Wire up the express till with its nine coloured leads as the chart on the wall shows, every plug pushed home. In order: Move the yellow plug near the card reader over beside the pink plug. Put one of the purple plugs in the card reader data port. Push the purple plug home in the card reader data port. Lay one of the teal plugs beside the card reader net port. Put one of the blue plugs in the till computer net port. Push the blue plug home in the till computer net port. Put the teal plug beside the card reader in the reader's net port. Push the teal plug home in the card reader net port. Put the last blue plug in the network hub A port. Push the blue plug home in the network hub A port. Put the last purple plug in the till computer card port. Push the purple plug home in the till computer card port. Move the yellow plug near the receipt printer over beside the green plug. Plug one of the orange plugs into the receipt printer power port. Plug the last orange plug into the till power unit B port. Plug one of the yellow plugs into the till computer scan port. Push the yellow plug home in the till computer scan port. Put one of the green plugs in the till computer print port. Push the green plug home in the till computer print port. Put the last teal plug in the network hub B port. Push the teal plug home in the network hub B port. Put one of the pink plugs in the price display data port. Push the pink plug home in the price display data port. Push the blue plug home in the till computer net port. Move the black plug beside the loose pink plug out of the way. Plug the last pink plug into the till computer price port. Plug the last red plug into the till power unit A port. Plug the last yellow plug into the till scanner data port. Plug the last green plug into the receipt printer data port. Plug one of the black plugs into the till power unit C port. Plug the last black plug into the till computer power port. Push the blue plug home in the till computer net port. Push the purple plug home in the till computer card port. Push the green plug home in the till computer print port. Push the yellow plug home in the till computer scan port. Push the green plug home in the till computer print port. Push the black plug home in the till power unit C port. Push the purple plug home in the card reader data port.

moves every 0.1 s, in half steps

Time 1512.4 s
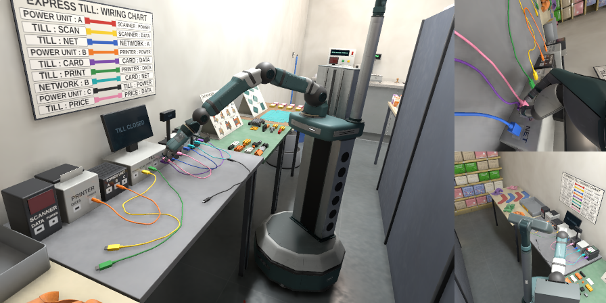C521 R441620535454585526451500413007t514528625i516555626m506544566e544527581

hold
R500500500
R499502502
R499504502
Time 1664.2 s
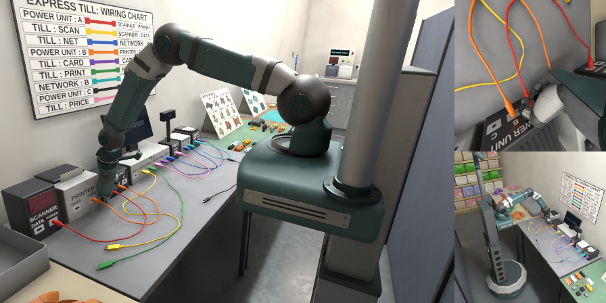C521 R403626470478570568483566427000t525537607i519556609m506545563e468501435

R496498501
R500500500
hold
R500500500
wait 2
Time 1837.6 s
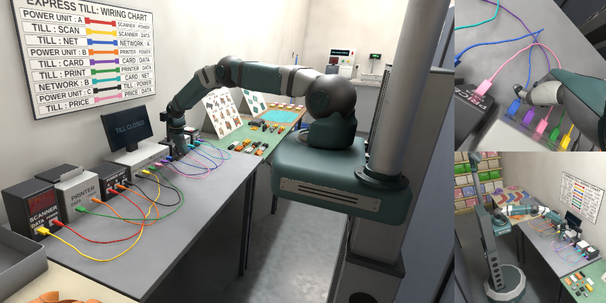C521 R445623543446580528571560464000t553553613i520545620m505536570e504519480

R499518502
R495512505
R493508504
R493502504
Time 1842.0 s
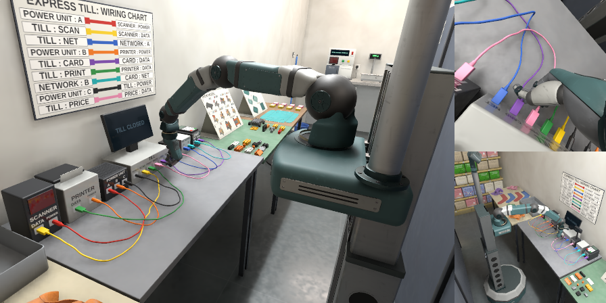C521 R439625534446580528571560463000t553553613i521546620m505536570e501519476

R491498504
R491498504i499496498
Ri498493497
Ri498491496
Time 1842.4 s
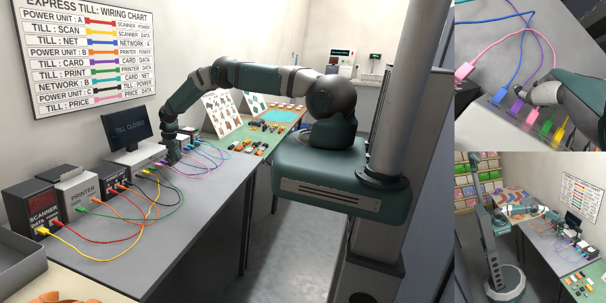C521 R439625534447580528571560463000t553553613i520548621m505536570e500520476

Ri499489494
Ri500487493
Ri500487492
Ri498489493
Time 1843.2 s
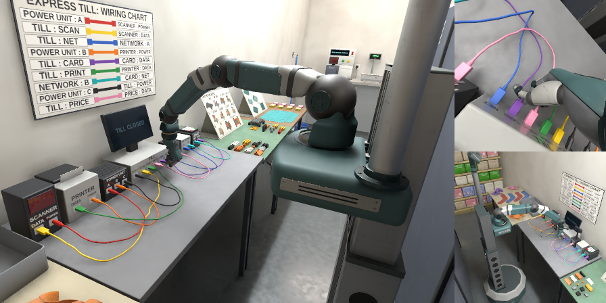C521 R439625533447580528571560463000t553553613i522543619m505536570e500519476

R505480497i498498499
R504470493i498500499
R502470485i498501500
R496478476500498500500i499504502
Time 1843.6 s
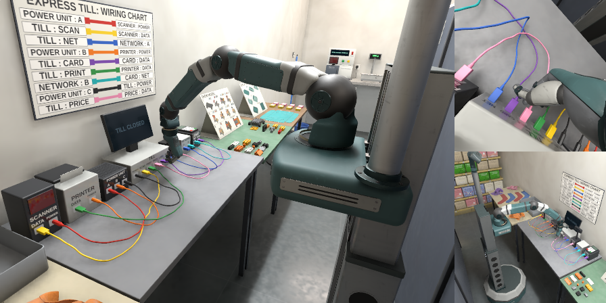C521 R440620531446579528571561464000t553553613i520543618m505536570e501512475

R489486466500494500500i500503502
R482490453500492500500
R480492445500490500500
R480494443500490500500
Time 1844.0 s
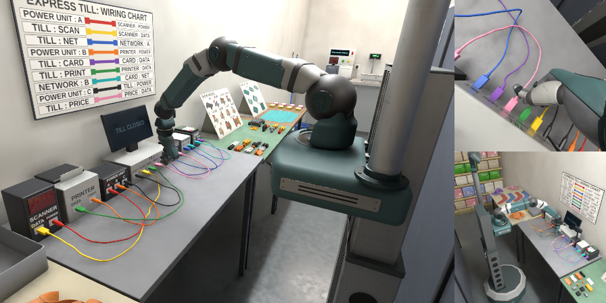C521 R437618522444579525572561468000t553553613i520545620m505536570e499506470

R481494449500492500500
R484494459500494498500
R490496478
R498500492500498500500
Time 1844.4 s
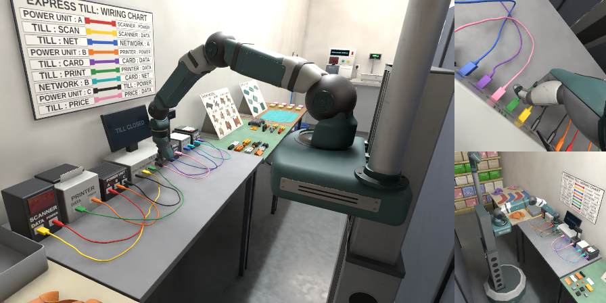C521 R433617513444580522574561471000t553553613i520545620m505536570e497503466

hold
hold
R498512499
R495524497
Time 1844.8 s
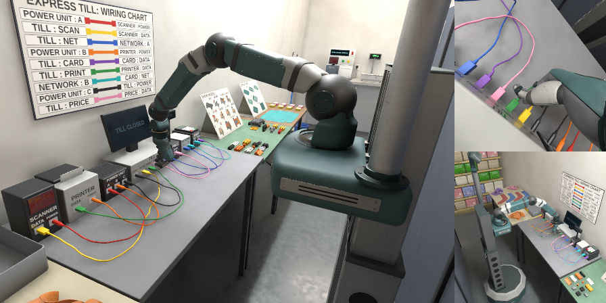C521 R433619513443579522574561471000t553553613i520545620m505536570e496504466

R495528497
R496524499
R496520501
R497518503
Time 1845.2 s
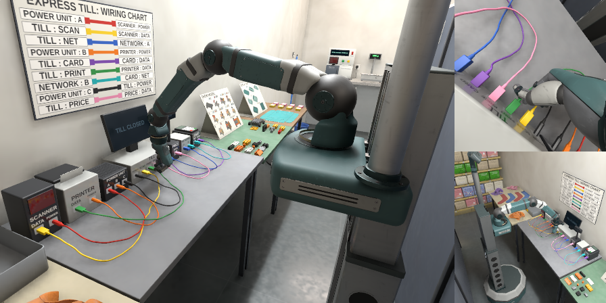C521 R432624513444579522574561471000t553553613i520545620m505536570e495508466

R495514503
R493508506
R493502506
R495500505
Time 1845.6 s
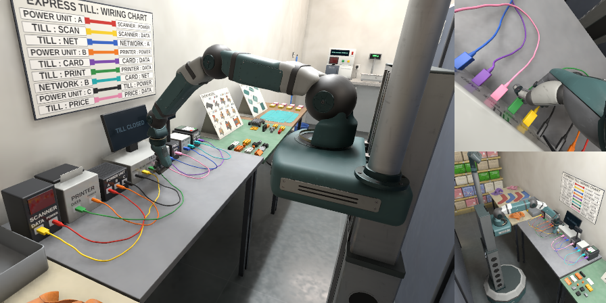C521 R431625514444579522574561471000t553553613i520545620m505536570e495512467

R495498505i500500499
R493498506i501498498
R493498506
R493498506i500495497
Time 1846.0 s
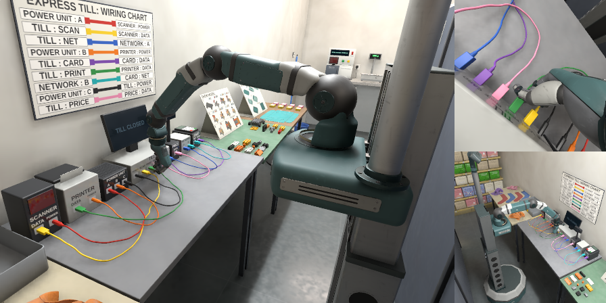C521 R431625514444580522574560471000t553553613i522548620m505536570e495512467

Ri499492497
Ri498490496
Ri498488495
R491498506i498487495
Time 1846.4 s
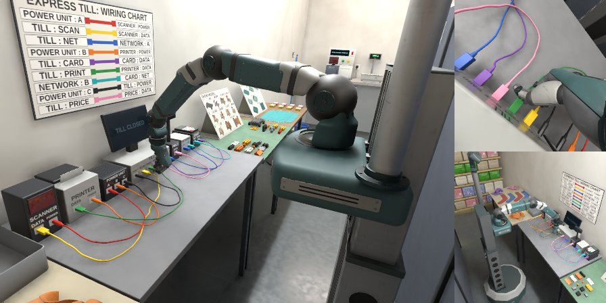C521 R431625514444580522574560471000t553553613i520544619m505536570e495512467

Ri500488495
hold
R491498506i500493494
R506502499i500504499
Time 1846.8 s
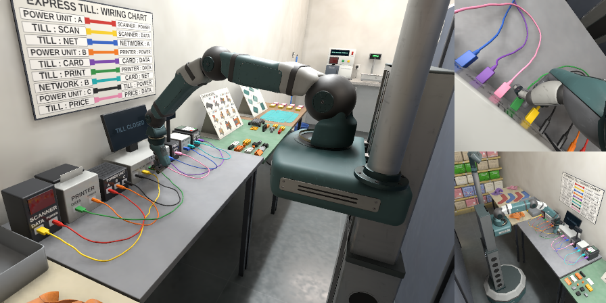C521 R430625515443579522574561471000t553553613i520534614m505536570e494513467

R515498492i501513503
R514490490i502515505
R506480492i505519508
R501476489i502507504
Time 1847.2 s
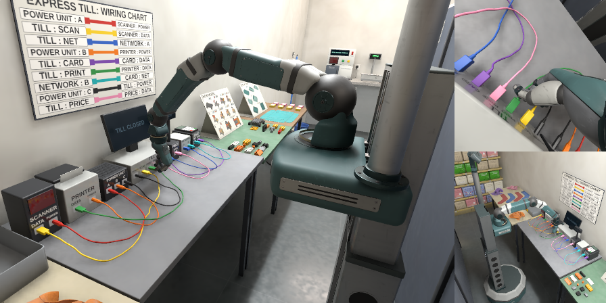C521 R432623513443579522574561471000t553553613i522550619m505536570e495508466

R499474486i499498501
R494478477i497492498
R490484468i498493498
R489488464
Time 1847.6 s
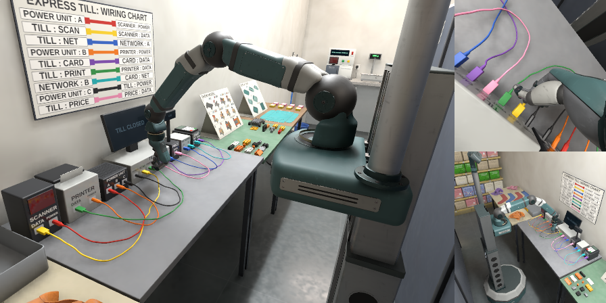C521 R430618507443579522574561471000t553553613i520546620m505536570e495503464

R488488468
R493494479
hold
hold
hold
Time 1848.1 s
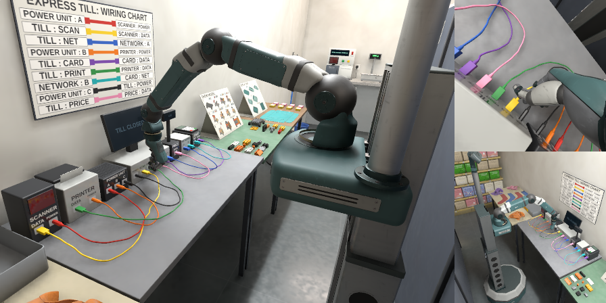C521 R429617504443579522574561471000t553553613i520545619m505536570e494501461

R498512500
R496524499
R496528499
R498526499
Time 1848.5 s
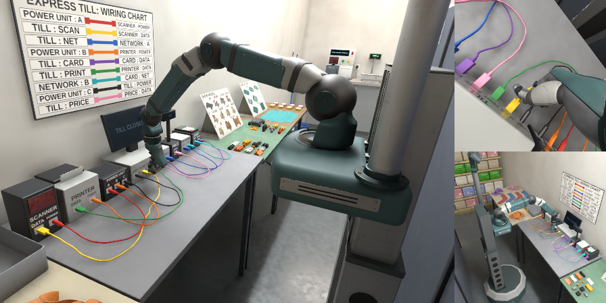C521 R428621504444579522574561471000t553553613i520545619m505536570e493505462

R498522500
R499520502
R495514505
R493508506
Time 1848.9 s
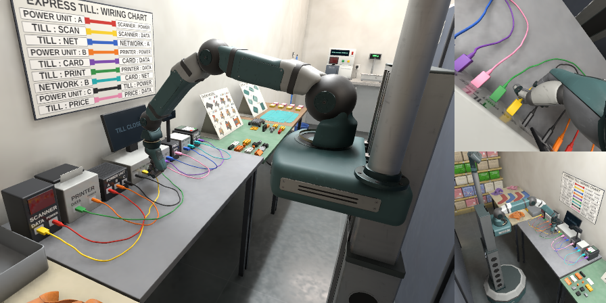C521 R428625504443579522574561471000t553553613i520545619m505536570e492509462

R493502504
R493500504i500500501
R495500503i500499501
R493500504i500498500
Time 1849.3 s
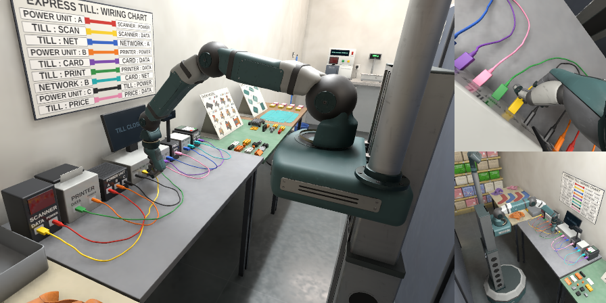C521 R427625505444579522574561471000t553553613i521546620m505536570e492510462

R493500504i500496499
R491500504i499495498
Ri499494496
Ri499492495
Ri500492493
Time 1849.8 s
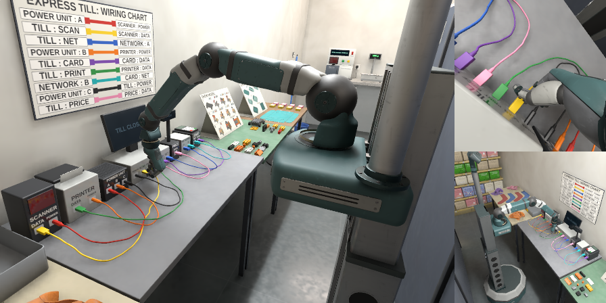C521 R427625505444580522574560471000t553553613i520546620m505536570e492510462

Ri500492493
Ri500492494
R493498506i499493496
Ri498493498
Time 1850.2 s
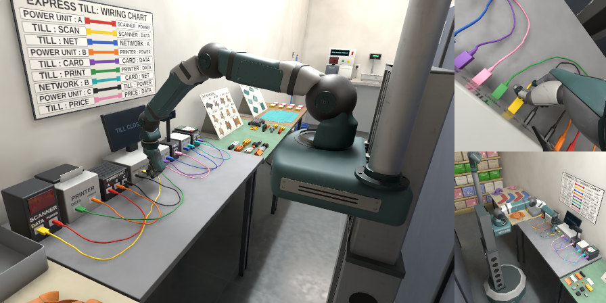C521 R426626504444580522574560471000t553553613i523544618m505536570e492511462

Ri497493500
Ri496492499
Ri497494500
Ri498495498
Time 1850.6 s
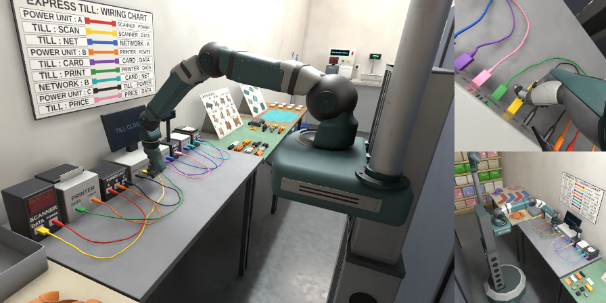C521 R427625504444580522574560471000t553553613i521544621m505536570e492510462

Ri498496497
Ri498501498
Ri501507500
Ri502511501
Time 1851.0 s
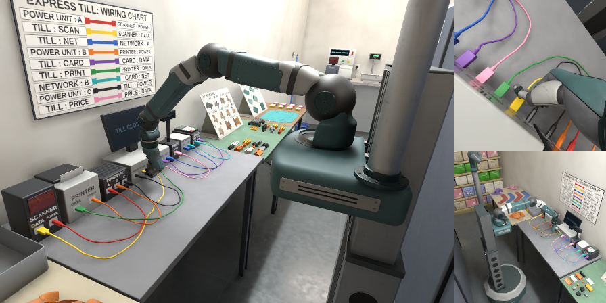C521 R425625505443579522574561471000t553553613i518544619m505537571e492511462

R506500499i503510501
R510502491i504507500
R518502489i503500501
R522500490i500494500
